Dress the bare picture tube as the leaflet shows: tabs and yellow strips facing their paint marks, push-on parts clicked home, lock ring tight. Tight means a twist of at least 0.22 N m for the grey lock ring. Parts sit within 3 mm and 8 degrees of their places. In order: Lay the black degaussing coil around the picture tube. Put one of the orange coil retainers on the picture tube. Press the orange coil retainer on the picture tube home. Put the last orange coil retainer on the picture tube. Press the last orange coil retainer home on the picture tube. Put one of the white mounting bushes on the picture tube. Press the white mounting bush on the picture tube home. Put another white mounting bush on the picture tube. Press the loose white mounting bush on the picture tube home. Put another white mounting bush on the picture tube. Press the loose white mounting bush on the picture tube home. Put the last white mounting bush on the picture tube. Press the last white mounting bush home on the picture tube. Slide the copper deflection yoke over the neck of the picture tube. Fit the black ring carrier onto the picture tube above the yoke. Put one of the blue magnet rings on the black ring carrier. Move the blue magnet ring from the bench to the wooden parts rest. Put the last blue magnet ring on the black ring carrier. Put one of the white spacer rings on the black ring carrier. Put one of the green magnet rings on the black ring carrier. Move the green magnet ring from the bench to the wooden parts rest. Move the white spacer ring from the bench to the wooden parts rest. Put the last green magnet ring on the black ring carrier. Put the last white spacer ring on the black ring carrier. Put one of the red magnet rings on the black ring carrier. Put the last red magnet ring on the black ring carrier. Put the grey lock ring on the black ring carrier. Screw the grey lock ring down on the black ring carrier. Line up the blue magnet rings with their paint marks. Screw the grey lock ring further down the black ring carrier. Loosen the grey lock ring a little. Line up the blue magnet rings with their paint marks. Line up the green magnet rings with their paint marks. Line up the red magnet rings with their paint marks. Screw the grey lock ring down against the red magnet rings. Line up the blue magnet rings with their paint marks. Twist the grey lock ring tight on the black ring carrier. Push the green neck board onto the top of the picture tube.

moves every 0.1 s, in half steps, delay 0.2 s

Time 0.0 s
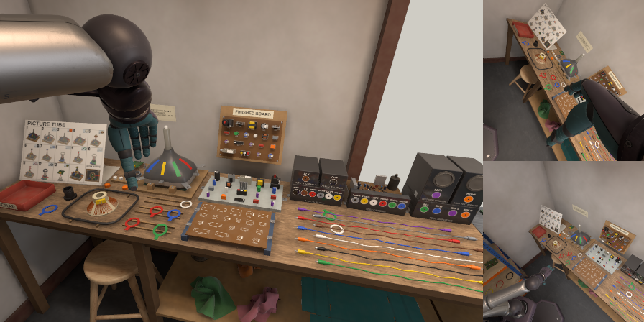C528 R451561352500600500464500593096t515488623i521606624m504606625r487607622l472604602e416509254

hold
B502501498
B509503493
B518507486
B528510479
B536513472
B544515466
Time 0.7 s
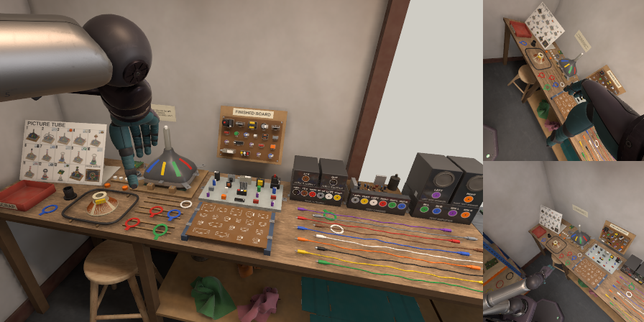C528 R450561356500600500468500595096t515488623i521606624m504606625r487607622l472604602e412509260

B550517460
B556518456
B560520452
B564521449
B567521447
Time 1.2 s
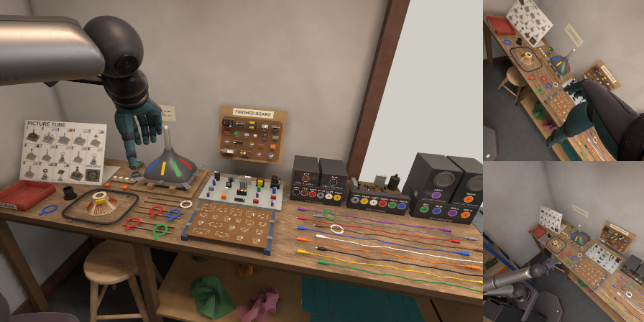C528 R447561375500600500482500598096t515488623i521606624m504606625r487607622l472604602e394509285

B568521447
B567522447
B565522448
B562521451
B558519454
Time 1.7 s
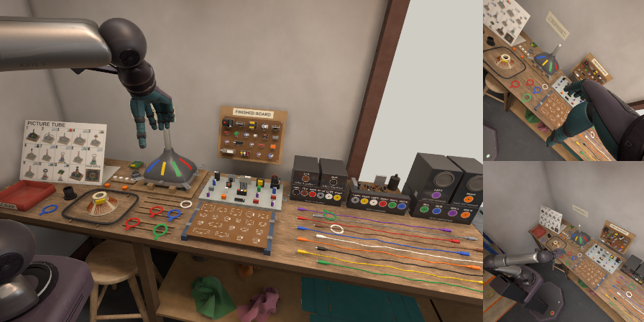C528 R446561399500600500502500600096t515488623i521606624m504606625r487607622l472604602e378509321

B553517458
B547516463
B540514469
B532511475
B523508481
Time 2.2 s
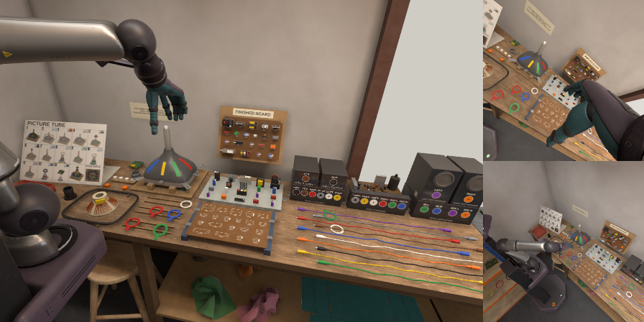C528 R450561418500600500517500599096t515488623i521606624m504606625r487607622l472604602e370509350

B514505489
hold
hold
B500500500
Rm500498500
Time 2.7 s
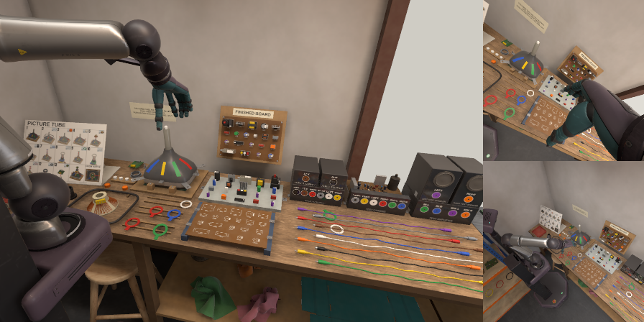C528 R451561422500600500520500598096t515488623i521606624m504606625r487607622l472604602e369509358

Ri498500500m500481499r500489501l500498501
Ri496500500m500456485r500458494l502476507
Ri495500500m502444462r502436467l506446496
Rm502458456r503448447l507439468
Ri498500500m502482468r502476456l504462454
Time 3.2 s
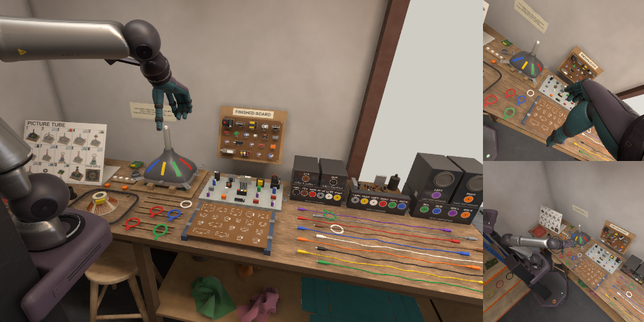C528 R451561422500600500520500598081t515488623i517606624m504562610r488563614l474578609e369509358

Rl502488463
Rm500499494l500500483
Rt500501500i500499500m500500496r500501495l501500494
R490510506t500511501i500489501
R473524515498498501500t500514501i500488501m500500498
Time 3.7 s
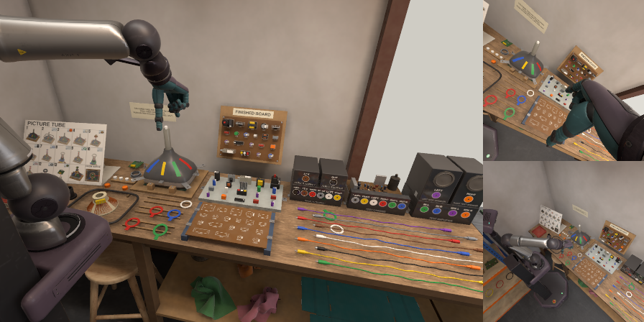C528 R451561422500600500520500598071t515488623i516605624m506544576r490540569l478539560e369509358

R453544527497488503500t500514499i499485495
R433562537495478504500t500511493i500486488
R417578545492460507500t500513485i500486483
R402590553489446511500t500511485i501489488
R394600558488438513500t501511489i501491494
